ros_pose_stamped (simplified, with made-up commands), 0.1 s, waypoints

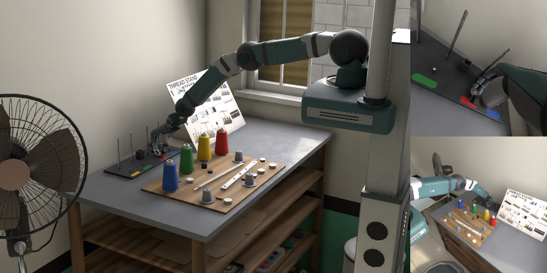R 782 -83 26, 2 7 -100, 97 -24 0, 13, tips 15 31 124, 24 61 126, 6 56 124. Base. Camera -328 1674 846, 43 -84 -34, -89 -46 0
pose: {position: {x: 0.7824, y: -0.0830, z: 0.0265}, orientation: {x: -0.786, y: -0.617, z: -0.029, w: 0.023}}
gripper: {position: 0.0125}
thumb: {thumb_x: 0.0147, thumb_y: 0.0312, thumb_z: 0.1241}
index: {index_x: 0.0241, index_y: 0.0611, index_z: 0.1256}
middle: {middle_x: 0.0065, middle_y: 0.0564, middle_z: 0.1243}
base: {forward: 0.0000, left: 0.0000, turn_left: 0.000}

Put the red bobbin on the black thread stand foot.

pose: {position: {x: 0.7821, y: -0.0833, z: 0.0261}, orientation: {x: -0.786, y: -0.617, z: -0.027, w: 0.024}}
gripper: {position: 0.0247}
thumb: {thumb_x: 0.0146, thumb_y: 0.0253, thumb_z: 0.1242}
index: {index_x: 0.0238, index_y: 0.0665, index_z: 0.1256}
middle: {middle_x: 0.0065, middle_y: 0.0621, middle_z: 0.1243}
base: {forward: 0.0001, left: 0.0000, turn_left: 0.000}
